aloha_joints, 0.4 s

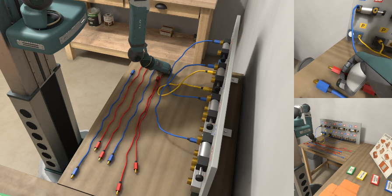R joints -33 79 106 -51 44, 463 307 -4, 0 50 -87, 100 0 0, 0, tips 18 35 106, 19 52 107, 6 44 70. Torso joints 862. Base. Camera 694 -741 874, -21 67 -71, 95 30 0
[-0.583, 1.372, 1.856, -0.893, 0.765, 0.00, 0.018, 0.035, 0.106, 0.019, 0.052, 0.107, 0.006, 0.044, 0.070, 0.862, 0.000, 0.000, 0.000]

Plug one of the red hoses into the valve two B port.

[-0.581, 1.357, 1.873, -0.895, 0.763, 0.00, 0.020, 0.051, 0.097, 0.023, 0.036, 0.096, 0.006, 0.044, 0.066, 0.862, 0.000, 0.000, 0.000]
